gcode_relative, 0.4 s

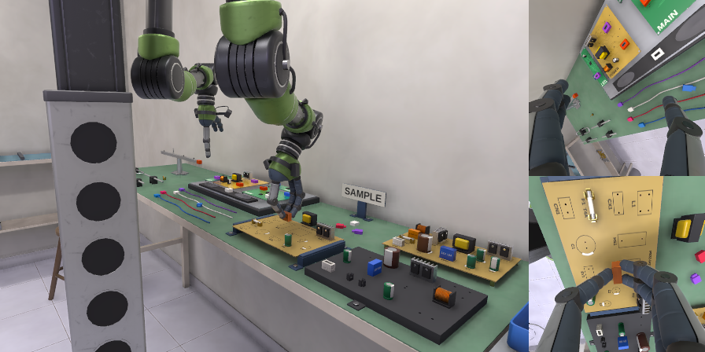R 316 18 80, 7 3 -100, 98 18 8, 8, tips 0 -13 145, 12 12 147, -12 12 147. L 295 492 222, 33 43 -84, -52 -66 -55, 126, tips 0 75 145, 12 -74 147, -12 -74 147. Base. Camera -141 -709 342, 47 86 -19, 88 -47 1

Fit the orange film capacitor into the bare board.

T1 G91 G1 X-1.7 Y60.4 Z-15.3 A-1.1 B0.6 C-0.4 S0.0
T2 G91 G1 X0.1 Y0.4 Z-0.2
